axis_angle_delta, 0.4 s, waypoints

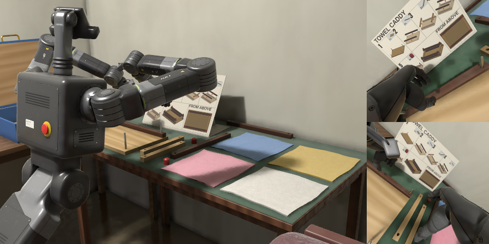R 436 -33 951, 0 0 -100, 100 0 0, 96, tips 15 -12 123, 21 106 124, 4 106 125, -13 107 122, -28 104 102. L 548 188 861, 0 -2 -100, -100 7 0, 39, tips 15 -20 125, 21 -74 125, 4 -74 125, -13 -74 122, -27 -76 110. Base. Camera -675 -1132 1349, 73 62 -29, 64 -77 -3

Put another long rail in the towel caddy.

right position: 1.0 -1.2 -0.5; rotation: -0.01 0.02 -1.00 8.4; thumb: 0.0 0.5 0.2; index: 0.0 -0.3 0.1; middle: 0.0 -0.2 0.0; ring: 0.0 -0.4 0.0; little: 0.0 -0.2 0.2
left position: -0.6 0.8 4.0; gripper: 4.0; thumb: 0.0 0.0 0.0; index: 0.0 -0.1 0.0; middle: 0.0 0.0 0.0; ring: 0.0 0.0 0.0; little: 0.0 0.0 0.0
